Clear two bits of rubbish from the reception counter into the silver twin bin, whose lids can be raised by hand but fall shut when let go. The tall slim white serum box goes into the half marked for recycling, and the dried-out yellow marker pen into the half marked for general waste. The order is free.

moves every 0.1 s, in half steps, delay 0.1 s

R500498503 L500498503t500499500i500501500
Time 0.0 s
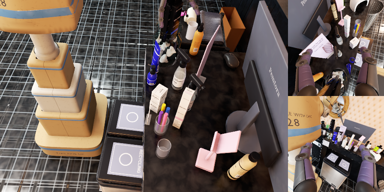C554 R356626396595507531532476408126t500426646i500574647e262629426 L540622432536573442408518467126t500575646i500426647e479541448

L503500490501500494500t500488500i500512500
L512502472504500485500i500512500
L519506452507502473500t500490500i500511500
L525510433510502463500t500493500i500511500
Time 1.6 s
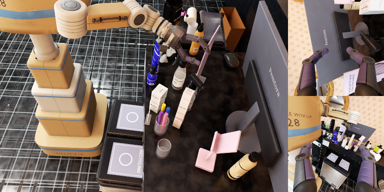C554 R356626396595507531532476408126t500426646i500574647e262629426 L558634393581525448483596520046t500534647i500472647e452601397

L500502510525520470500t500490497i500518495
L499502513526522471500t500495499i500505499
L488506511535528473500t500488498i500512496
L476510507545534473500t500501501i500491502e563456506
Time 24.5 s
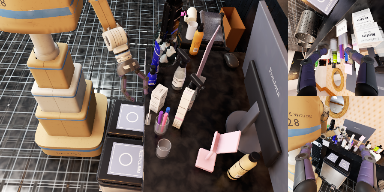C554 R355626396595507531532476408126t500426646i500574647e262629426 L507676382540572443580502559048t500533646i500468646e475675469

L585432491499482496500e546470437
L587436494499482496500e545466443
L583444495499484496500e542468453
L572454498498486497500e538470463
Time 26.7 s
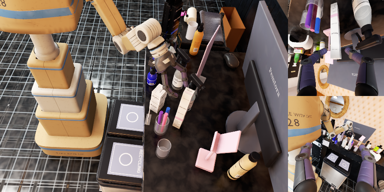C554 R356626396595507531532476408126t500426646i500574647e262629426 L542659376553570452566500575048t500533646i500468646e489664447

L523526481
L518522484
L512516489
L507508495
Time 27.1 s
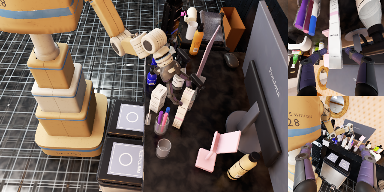C554 R356626396595507531532476408126t500426646i500574647e262629426 L547665371553570452566500575048t500533646i500468646e486665444

hold
hold
Lt500495500i500505500
hold
Lt500495500i500505500
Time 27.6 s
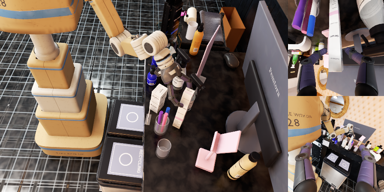C554 R356626396595507531532476408126t500426646i500574647e262629426 L548666371554570452566500575046t500532646i500469646e486665444

Lt500495500i500505500
Lt500495500i500505500
Lt500495500i500505500
Lt500495500i500505500
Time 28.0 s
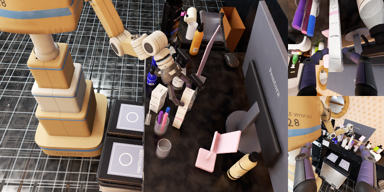C554 R356626396595507531532476408126t500426646i500574647e262629426 L548666371554570452566500575033t500525646i500475646e486665444

Lt500495500i500505500
Lt500498499i500503499
Lt500496498i500508497
Lt500493497i500512496
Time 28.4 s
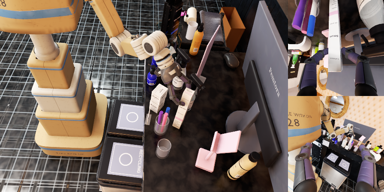C554 R356626396595507531532476408126t500426646i500574647e262629426 L548666371554570452566500575028t500522646i500477647e486665444

Li500511497
Lt500492498
hold
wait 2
L498472501
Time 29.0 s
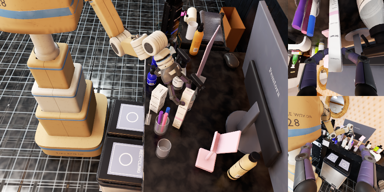C554 R356626396595507531532476408126t500426646i500574647e262629426 L548666371554570452566500575026t500521646i500479646e486665444

L500448497499502498500
L506434484499506498500i500512497
L511428467499512498500
L509428454499516496500
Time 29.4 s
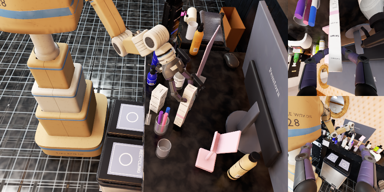C554 R356626396595507531532476408126t500426646i500574647e262629426 L548658369553569451568500573025t500521646i500479646e488661440

L502430447499518496500
L486436446499520498500
L468440449498520501500
L448452458497518502500
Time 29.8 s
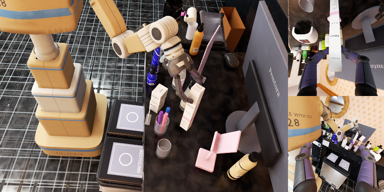C554 R356626396595507531532476408126t500426646i500574647e262629426 L548643357547568444577499564025t500521646i500479647e490651427

L431462466496516505500
L419480477497512507500
L413498486499512506500
L409516494499512506500
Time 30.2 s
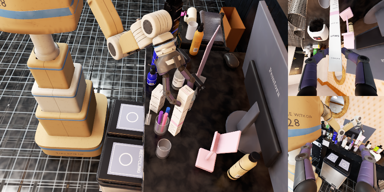C554 R356626396595507532532476408126t500426646i500574647e262629426 L534636349538569438584502555025t500521646i500479647e485647420

L404532500499512506500
L406546506501512504500e464546526
L411558510500512503500
L418566512501510502500
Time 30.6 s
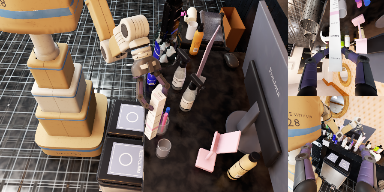C554 R356626396595507532532476408126t500426646i500574647e262629426 L514643348531570435588505547025t500521646i500479647e477655423

L422572514501510502500
L428576517501510502500
L433578516501510502500
L436578517501510502500
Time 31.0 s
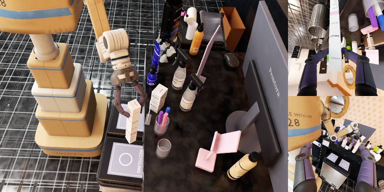C554 R356626396595507532532476408126t500426646i500574647e262629426 L497659350525570434591505540025t500521646i500479647e469667434

L437580518503510500500
L440580519503510500500
L440584519501510502500
L438584517500510500500
